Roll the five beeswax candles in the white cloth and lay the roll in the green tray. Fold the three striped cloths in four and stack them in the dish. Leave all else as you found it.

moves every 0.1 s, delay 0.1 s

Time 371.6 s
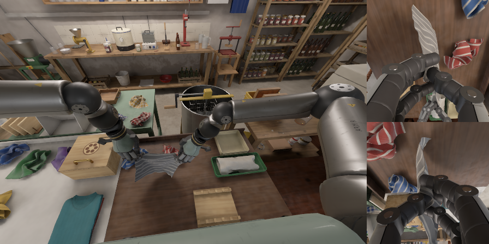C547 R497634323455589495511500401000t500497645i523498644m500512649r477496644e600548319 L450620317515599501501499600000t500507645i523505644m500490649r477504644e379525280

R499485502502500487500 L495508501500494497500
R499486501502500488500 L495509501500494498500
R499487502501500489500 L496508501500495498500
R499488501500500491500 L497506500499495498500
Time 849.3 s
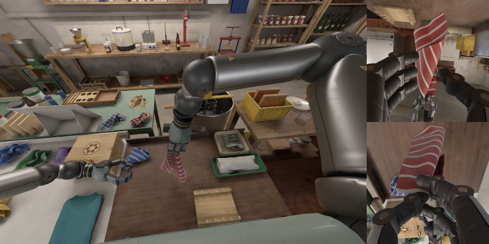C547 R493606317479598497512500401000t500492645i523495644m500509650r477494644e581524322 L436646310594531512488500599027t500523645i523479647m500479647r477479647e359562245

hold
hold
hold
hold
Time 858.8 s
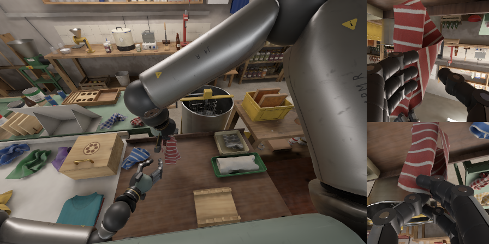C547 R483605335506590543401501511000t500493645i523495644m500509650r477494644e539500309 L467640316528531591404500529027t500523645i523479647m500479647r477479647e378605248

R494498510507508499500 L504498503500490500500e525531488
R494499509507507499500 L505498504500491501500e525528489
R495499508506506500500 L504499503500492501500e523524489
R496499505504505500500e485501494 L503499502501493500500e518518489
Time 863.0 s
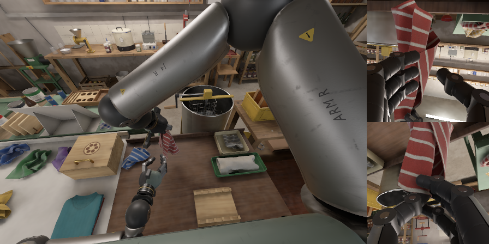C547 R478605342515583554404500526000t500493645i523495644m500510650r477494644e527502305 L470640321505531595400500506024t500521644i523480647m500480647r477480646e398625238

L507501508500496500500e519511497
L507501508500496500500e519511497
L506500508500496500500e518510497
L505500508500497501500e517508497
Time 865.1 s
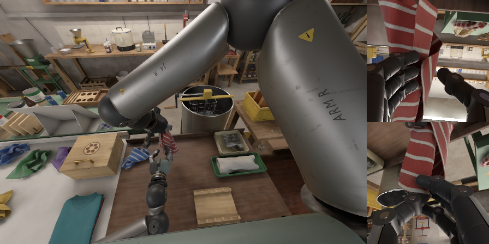C547 R478605342515583554404500526000t500493645i523495644m500510650r477494644e526502305 L473642334492531595400500492024t500522645i523480647m500480647r477480647e417635230

L499499505e503500497
L498499505e503500496
L499499503e503500496
L499499503e503501496
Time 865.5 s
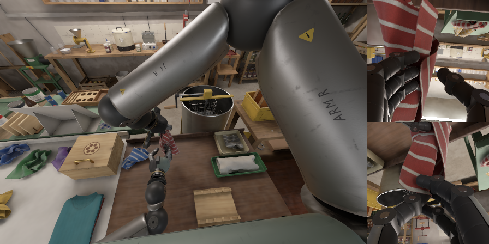C547 R478605342515583554404500526000t500493645i523495644m500510650r477494644e526502305 L472642336492531595400500492024t500522645i523480647m500480647r477480647e418635228

L499499502e504501495
L499499501e504501495
Le502500498
hold
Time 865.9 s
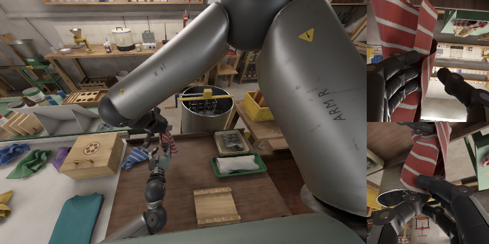C547 R478605342515583554404500526000t500493645i523495644m500510650r477494644e526502305 L471642337492531595400500492024t500522645i523480647m500480647r477480647e420636226

hold
hold
hold
hold
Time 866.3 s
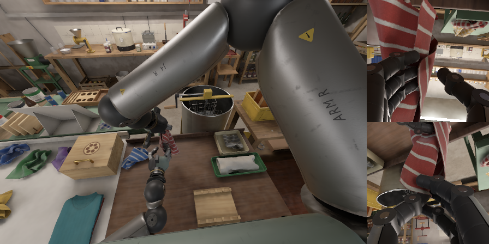C547 R478605342515583554404500526000t500493645i523495644m500510650r477494644e526502305 L471642337492531595400500492024t500522645i523480647m500480647r477480647e420636226

hold
hold
hold
hold
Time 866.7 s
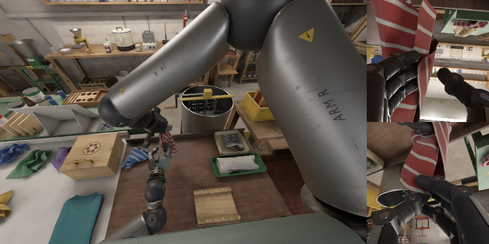C547 R478605342515583554404500526000t500493645i523495644m500510650r477494644e526502305 L471642337492531595400500492024t500522645i523480647m500480647r477480647e419636226

hold
hold
hold
hold
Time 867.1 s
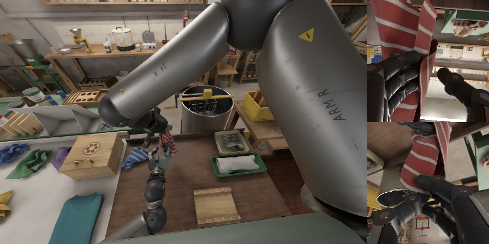C547 R478605342515583554404500526000t500493645i523495644m500510650r477494644e526502305 L471642337492531595400500492024t500522645i523480647m500480647r477480647e419636226

L502499499t500499500i500502500m500502500r500502500
L503499500t500495500i500505500m500505500r500505500
L504498500
L504498500i500505500m500505500r500505500
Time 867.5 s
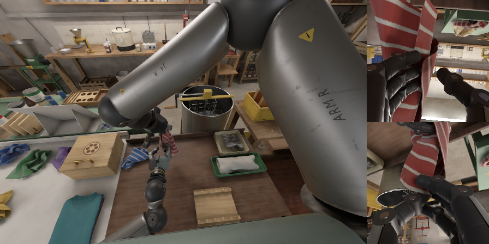C547 R478605342515583554404500526000t500493645i523495644m500510650r477494644e526502305 L472642337492531595400500492018t500519645i523484647m500483647r477483647e420636226

L504498499t500495500i500505500m500505500r500505500
L504499499t500495500i500505500m500505500r500505500
Li500505500m500505500r500505500
Lt500495500i500505500m500505500r500505500
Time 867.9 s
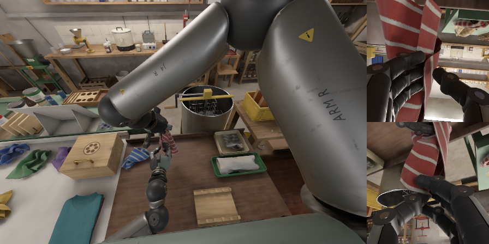C547 R478605342515583554404500526000t500493645i523495644m500510650r477494644e526502305 L473642337492531595400500492008t500514645i523489647m500488647r477489647e421636226

Lt500495500i500505500m500505500r500505500
Li500505500m500505500r500505500
Lt500495500i500505500m500505500r500505500
Lt500495500i500506500m500506500r500505500
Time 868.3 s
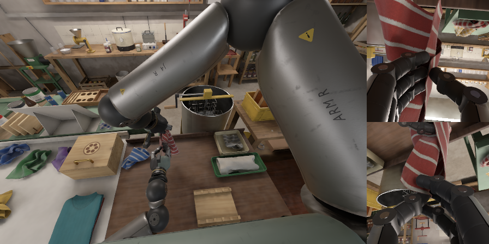C547 R478605342515583554404500526000t500493645i523495644m500510650r477494644e526502305 L473642337492531595400500492000t500511645i523494647m500493647r477494647e421636226

Li500506500m500507500r500505500
Lt500493500m500507499r500505500
Lt500494498i500502499m500506498r500502499
Lt500489495i500504498m500509496r500504498
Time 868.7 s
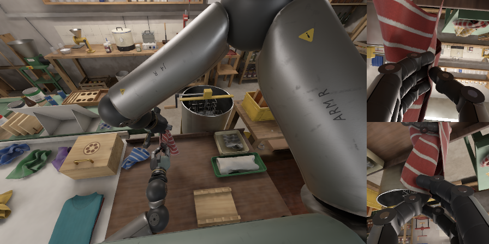C547 R478605342515583554404500526000t500493645i523495644m500510650r477494644e526502305 L473642337492531595400500492000t500510647i523499647m500493649r477499647e421636226

Lt500485493i500506497m500512495r500506497
Lt500485493
hold
hold
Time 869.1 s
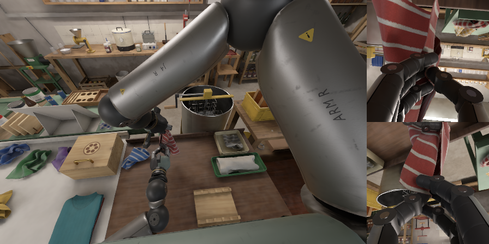C547 R478605342515583554404500526000t500493645i523495644m500510650r477494644e526502305 L473642337492531595400500492000t500508646i523505644m500492649r477503645e421636226

hold
hold
hold
hold
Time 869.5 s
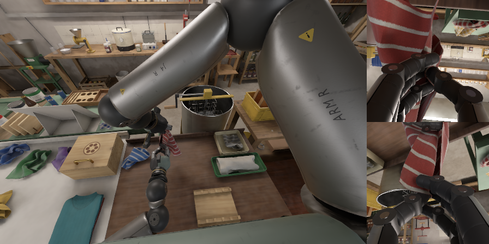C547 R478605342515583554404500526000t500493645i523495644m500510650r477494644e526502305 L473642337492531595400500492000t500508646i523505644m500492649r477504644e421636226

hold
hold
hold
hold
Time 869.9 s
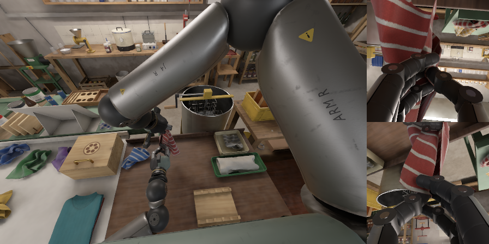C547 R478605342515583554404500526000t500493645i523495644m500510650r477494644e526502305 L473642337492531595400500492000t500508646i523505644m500492649r477504644e421636226

hold
hold
hold
hold
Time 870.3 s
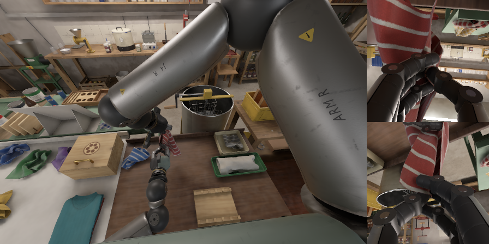C547 R478605342515583554404500526000t500493645i523495644m500510650r477494644e526502305 L473642337492531595400500492000t500508646i523505644m500492649r477504644e421636226

hold
hold
hold
hold
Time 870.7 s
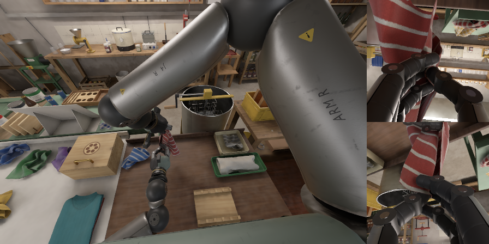C547 R478605342515583554404500526000t500493645i523495644m500510650r477494644e526502305 L473642337492531595400500492000t500508646i523505644m500492649r477504644e421636226

hold
hold
hold
hold
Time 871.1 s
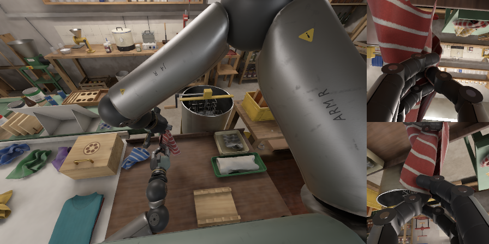C547 R478605342515583554404500526000t500493645i523495644m500510650r477494644e526502305 L473642337492531595400500492000t500508646i523505644m500492649r477504644e421636226

hold
hold
hold
hold
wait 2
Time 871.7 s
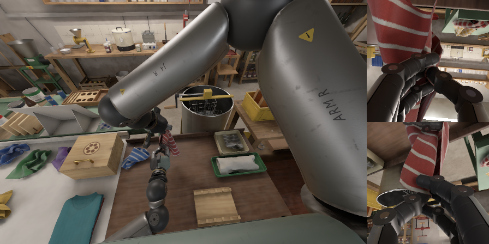C547 R478605342515583554404500526000t500493645i523495644m500510650r477494644e526502305 L473642337492531595400500492000t500508646i523505644m500492649r477504644e421636226

hold
hold
hold
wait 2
R502500499500498500500 L500499499499501501500
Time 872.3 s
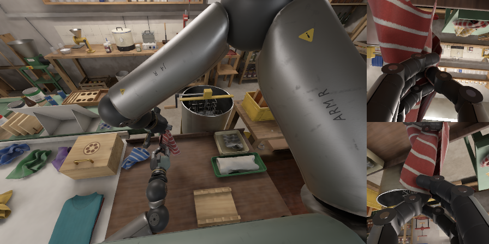C547 R478605342515583554404500526000t500493645i523495644m500510650r477494644e526502305 L473642337492531595400500492000t500508646i523505644m500492649r477504644e421636226

R503500498499496499500 L499499498498502502500
R504500498498494498500 L497498497498504502500
R505500498497492498500 L496497497497506503500
R506500497496490497500 L494497496495508504500
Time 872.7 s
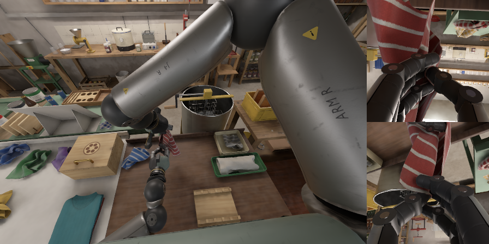C547 R479605342513584553402503519000t500493645i523495644m500510650r477494644e529501305 L472641337495533594400497496000t500507646i523505644m500492649r477504644e416635226

R507500497496489496500e511494501 L494497496495509504500
R506500497496489497500 L494497496495509504500
R506501496496488497500 L494497496494509505500
R507501497496488496500 L494496496494509505500
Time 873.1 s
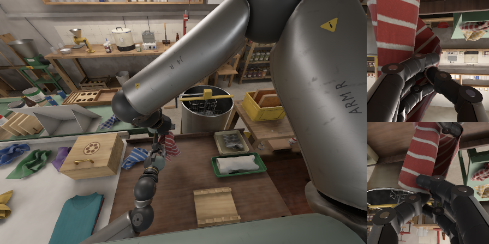C547 R481606341508586550400509502000t500493645i523495644m500510650r477494644e535499306 L469641336505541591401491510000t500507646i523505644m500492649r477504644e404630228

R507501497495488496500 L495496496495509505500
R507501497495488497500 L495496497495509504500
R506502497496488497500 L495496497495510504500
R506502497496488496500 L495496496494510505500
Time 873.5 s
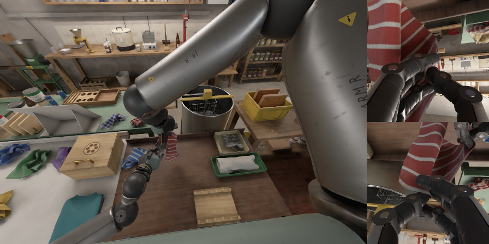C547 R483607340504589545402514483000t500493645i523495644m500510650r477494644e540499308 L466640334514549586404485524000t500507646i523505644m500491650r477504644e389620231

R506502497496488496500 L495496495494509505500m500514494
R506502497496489497500 L496495495495509504500
R507502496495489497500e509498501 L496496496495510504500
R507502496495488497500 L496496496494510505500
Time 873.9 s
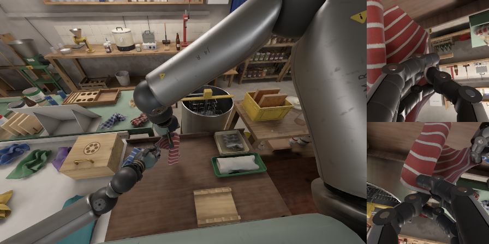C547 R486608339502592540408517464000t500494645i523495644m500510650r477494644e545498308 L464638333522557579410481538000t500506646i523505644m500491650r477505644e376606236

R506502497496488497500 L496496496494509505500
R505503497496488496500 L495496496494509505500
R505503497496488496500 L495497496494510504500
R505503497496489497500 L495497496494510504500
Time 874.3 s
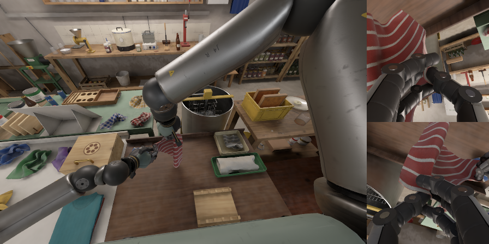C547 R487610338501594534418520447000t500494645i523495644m500510650r477494644e548498309 L461637332527565571417479552000t500506645i523505644m500491650r477505644e371597244

R506503497496489497500 L495496497493509505500
R506503497496488497500 L496496497493509505500
R505503497495488497500 L496496497494509505500
R505504497495488496500 L496495497494509505500
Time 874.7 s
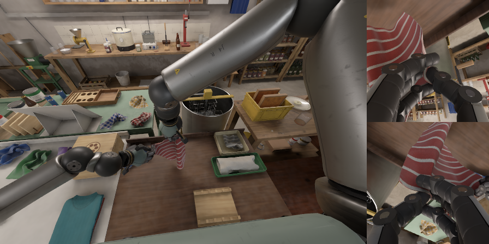C547 R489611337500596528430520432000t500494645i523495644m500510650r477494644e551499310 L459635330532573560427479565000t500506645i523505644m500491650r477505644e370591251

R504504497496488496500e499500499 L496494497494509505500
R504504496496489497500 L496495497494509505500
R505503496496488497500 L496495497494509505500
R505504497496488497500 L497494497494509505500e500487516
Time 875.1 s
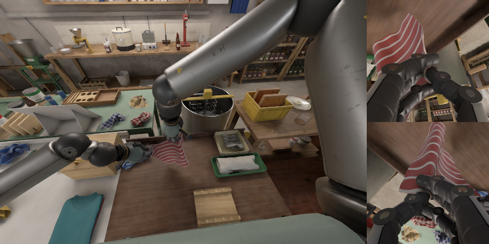C547 R491613335501598521444518419000t500494645i523495644m500510650r477494644e551499310 L456633329534581549438481576000t500506645i523505644m500491650r477505644e370587258

R505505497496489496500 L498493497495509505500e499482516
R504505497496488496500 L497493498495509505500e499481516
R503504497496488497500 L497494497494509504500e501482516
R503504496496489497500 L497494497494509504500e503482516
